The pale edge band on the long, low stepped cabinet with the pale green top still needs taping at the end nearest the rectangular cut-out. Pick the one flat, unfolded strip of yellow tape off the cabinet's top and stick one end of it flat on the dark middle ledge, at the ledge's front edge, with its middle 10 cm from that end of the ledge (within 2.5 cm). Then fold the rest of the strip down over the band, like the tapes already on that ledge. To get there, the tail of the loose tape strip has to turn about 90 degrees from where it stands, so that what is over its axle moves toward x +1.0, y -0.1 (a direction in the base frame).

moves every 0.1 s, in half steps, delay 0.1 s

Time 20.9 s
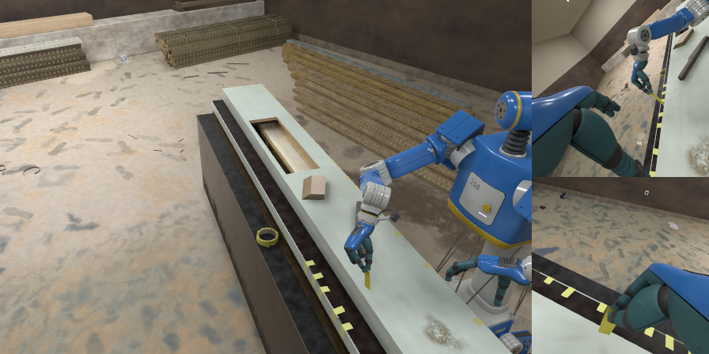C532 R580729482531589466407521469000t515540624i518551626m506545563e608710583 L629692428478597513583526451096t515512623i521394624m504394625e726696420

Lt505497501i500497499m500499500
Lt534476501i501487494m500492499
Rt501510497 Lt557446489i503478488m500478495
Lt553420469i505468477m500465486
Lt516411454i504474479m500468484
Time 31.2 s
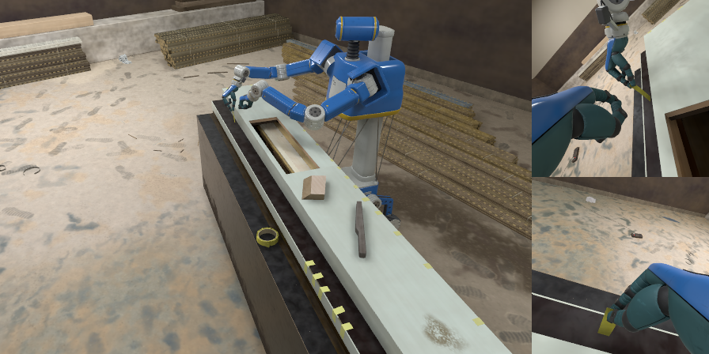C532 R454748827520591464402517488000t516539624i518551626m506545563e530718901 L476736786490599509571513430000t533422594i529390621m505460564e564712719

B500447500
B500449500
B500452500
B500456500
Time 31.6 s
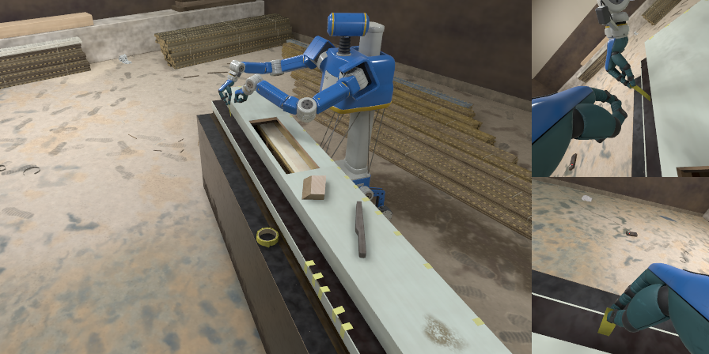C532 R446748849520591464402517488000t516539624i518551626m506545563e522718923 L469736808490599509571513430000t533422594i529390621m505460564e556712741

B500459500
B500462500
B500465500
B500469499
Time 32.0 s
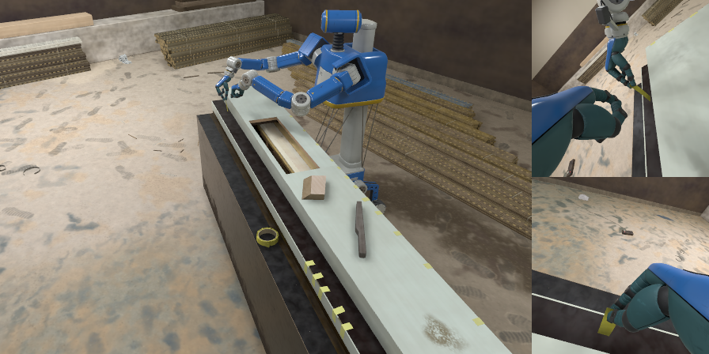C532 R441748866520591464402517488000t516539624i518551626m506545563e516718941 L463736825490599509571514431000t533422594i529390621m505460564e550712759

B500472499
Rt503511497 B500476500
B500480500
B500484500
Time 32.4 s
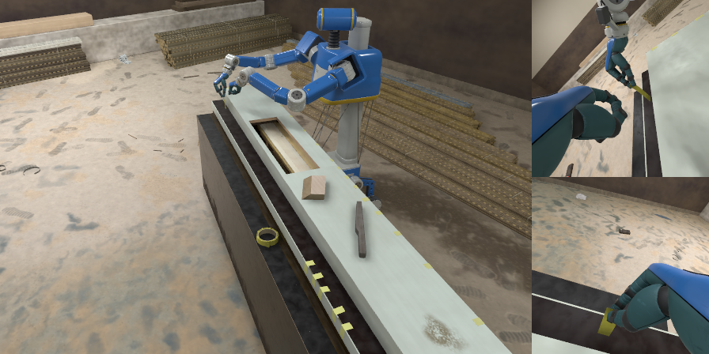C532 R437748878520591464402517488000t516539625i518551626m506545563e513718952 L459736837490599509571513430000t533422594i529390621m505460564e546712770

Rt502510496 B500487500
B500491500
B500495500
hold
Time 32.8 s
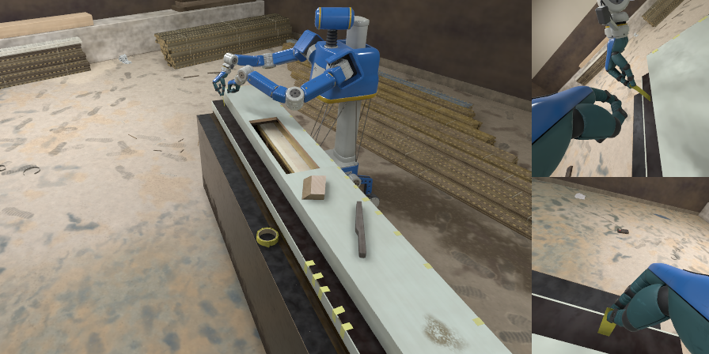C532 R435748884520591464402517488000t516540624i518551626m506545563e511718958 L457736843490599509571513430000t533422594i529390621m505460564e544712776

hold
hold
B500493500
B502480499
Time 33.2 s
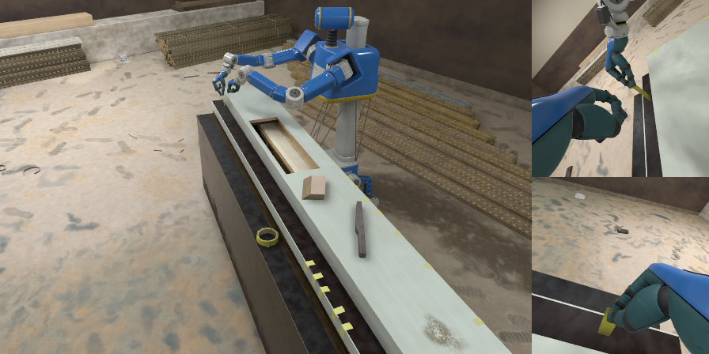C532 R435748884520591464402517488000t516539624i518551626m506545563e510718959 L457736843490599510570514430000t533422594i529390621m505460564e544712777

B503465499
B503457498
B503459498
B502470499
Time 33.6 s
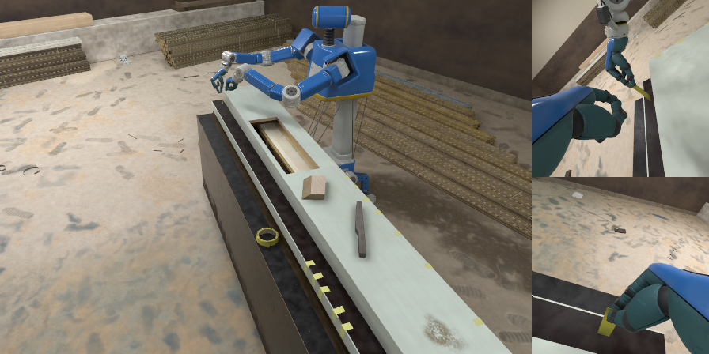C532 R430748895520591465402517489000t516539624i518551626m506545563e506718971 L452736854490599510570514430000t533422594i529390621m505460564e538712789

B501487500
hold
hold
hold
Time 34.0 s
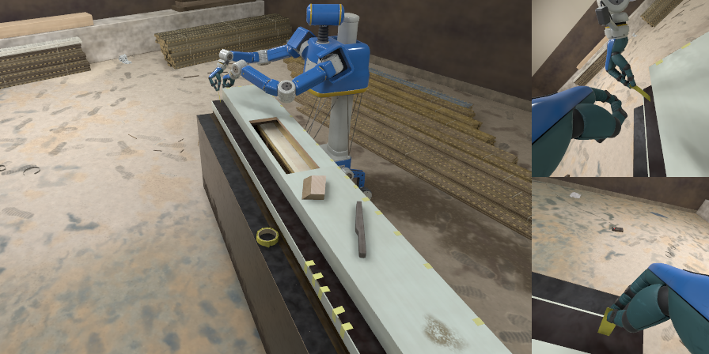C532 R426748905520591463402517489000t516539624i518551626m506545563e503718978 L448736865490599509570513430000t533422594i529390621m505460564e536713796

hold
hold
hold
hold
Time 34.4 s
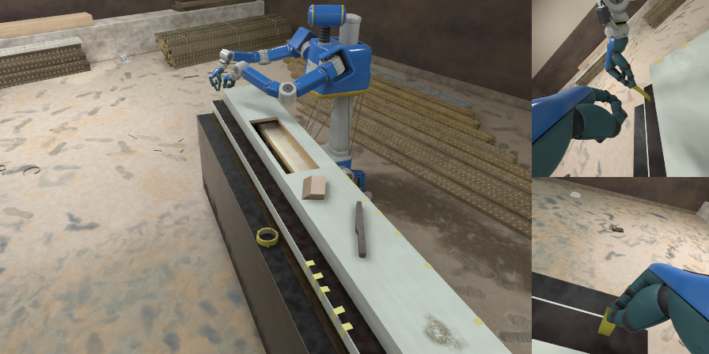C532 R427748903520591464402517489000t516539624i518551626m506545563e503718978 L449736862490599510570514430000t533422594i529390621m505460564e535712796

hold
hold
R500504497501500496500 L499504502
R497512495503498490500 L496516507
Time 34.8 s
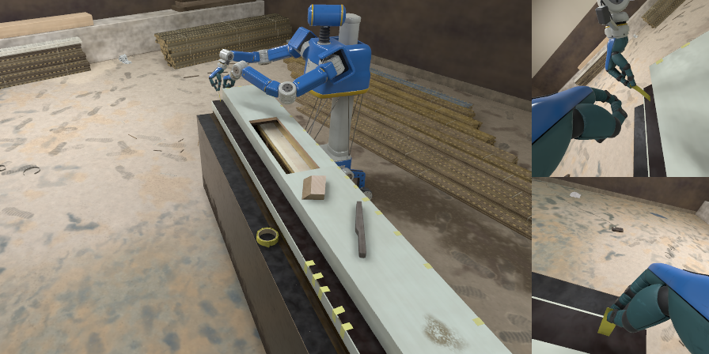C532 R427748904520591464402517489000t516539624i518551626m506545563e503718978 L449736863490599509570514430000t533422594i529390621m505460564e535712796

R489526491507496482500 L488532514
R482536487508496478500 L483546520
R472536484506498484500 L479554522
R464530483502498491500 L479556525
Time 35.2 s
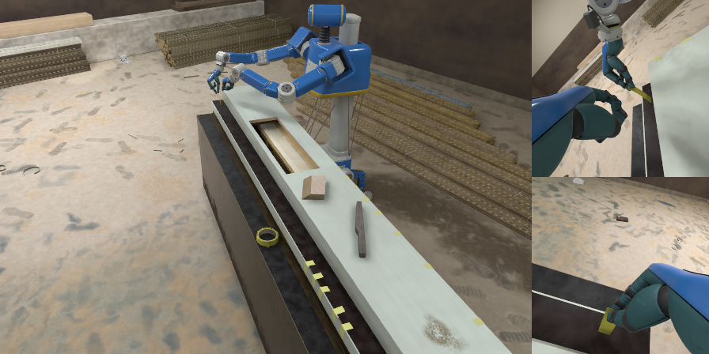C532 R424754902532589468405530488000t516539624i518551626m506545563e498717968 L446744866490599510570513430000t533422594i529390621m505460564e534716801

R460526485 L479556525
R460528485 L479556525502498501500
R462532486 L478556523
R463532485 L478556523
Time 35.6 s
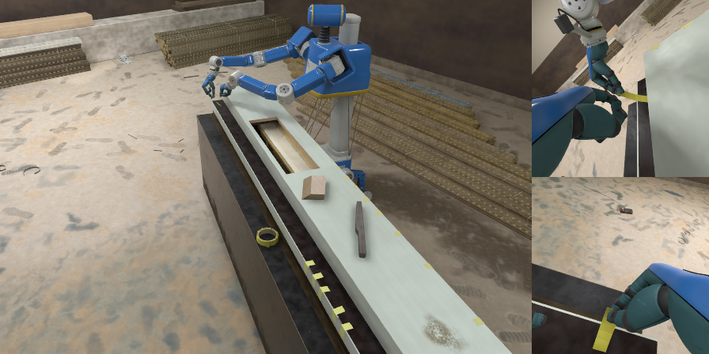C532 R416761899535588469406532487000t516539624i518551626m506545563e494717958 L441756871490599510571514431000t533422594i529390621m505460564e532720809

R468530489 L482552521
R472526490 L485544518
R482518493 L490530512
R492508494 L495516509
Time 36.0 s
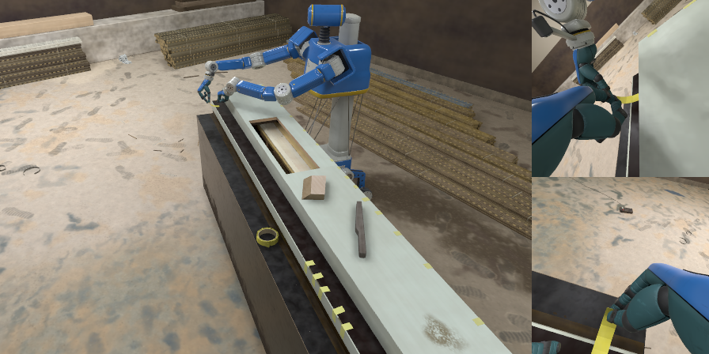C532 R409767897535588469406532487000t516539624i518551626m506545563e492715948 L436767875490599510571514431000t533422594i529390621m505460564e531721817

R498502499
L502498501
hold
R503496497i501488496
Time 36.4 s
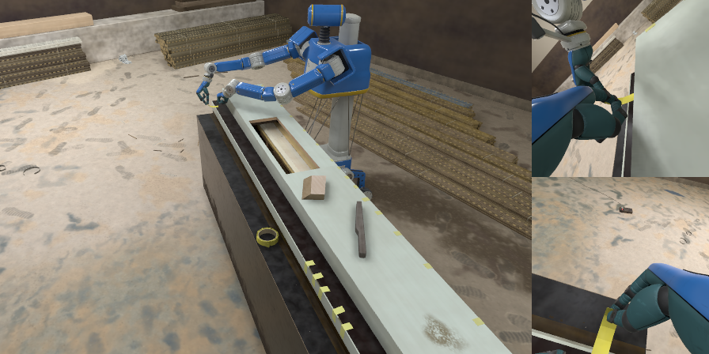C532 R408768897534589469406532487000t516539624i518551626m506545563e491715947 L436769876490599510571514431000t533422594i529390621m505460564e531722818

hold
hold
Ri502491497
hold
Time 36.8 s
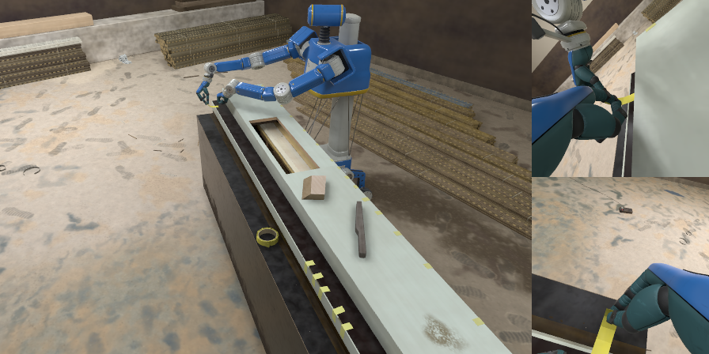C532 R408768896534589469406532487000t516538625i517549625m506545563e491715947 L436769876490599510571514431000t533422594i529390621m505460564e531722818

L502498501
R500496497500498500500 L498502512
R497496495500496500500 L494504523
R496496492500496500500 L490508534
